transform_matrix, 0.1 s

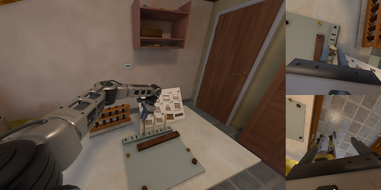R 320 -220 411, 0 0 -100, 0 -100 0, 110. L 499 377 178, -33 21 -92, 53 85 0, 25. Base. Head 39 25. Camera 112 58 584, 70 57 -42, 63 -78 0
right matrix: 1.000 0.000 0.000 0.320 0.000 -1.000 0.002 -0.220 0.000 -0.002 -1.000 0.411; gripper: 0.110
left matrix: -0.783 0.529 -0.327 0.499 0.487 0.849 0.208 0.377 0.388 0.003 -0.922 0.178; gripper: 0.025
base: 0.000 0.000 0.000
head: 0.681 0.435

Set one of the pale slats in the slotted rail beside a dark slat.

left matrix: -0.783 0.529 -0.327 0.499 0.487 0.848 0.207 0.376 0.387 0.003 -0.922 0.178; gripper: 0.019
